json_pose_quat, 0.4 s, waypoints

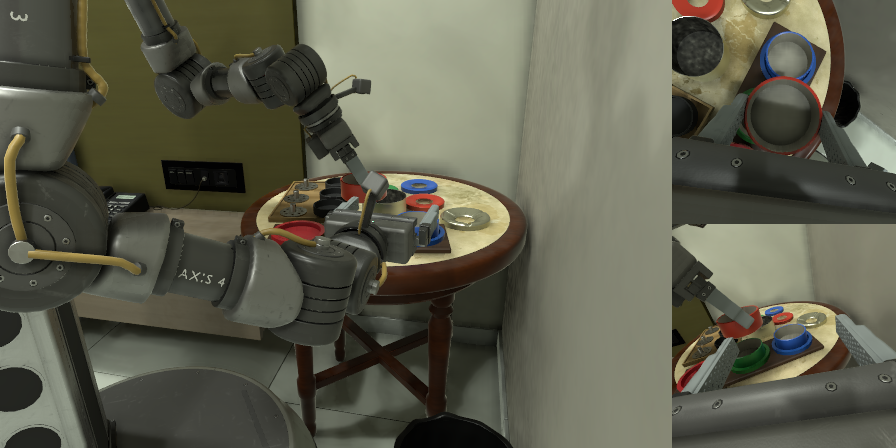R 395 -104 270, 72 69 0, 69 -72 0, 110. L 424 47 269, 49 -12 -87, -24 -97 0, 79. Base. Camera 56 -697 532, 36 85 -38, 91 -40 -4
{"right": {"position": [0.395, -0.104, 0.270], "rotation": [0.263, -0.656, -0.263, -0.657], "gripper": 0.110}, "left": {"position": [0.424, 0.047, 0.269], "rotation": [0.032, 0.959, -0.117, 0.258], "gripper": 0.079}, "base": [0.000, 0.000, 0.000]}

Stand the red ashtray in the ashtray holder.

{"right": {"position": [0.395, -0.104, 0.269]}, "left": {"position": [0.326, 0.129, 0.240], "rotation": [0.003, 0.966, -0.018, 0.259], "gripper": 0.069}}
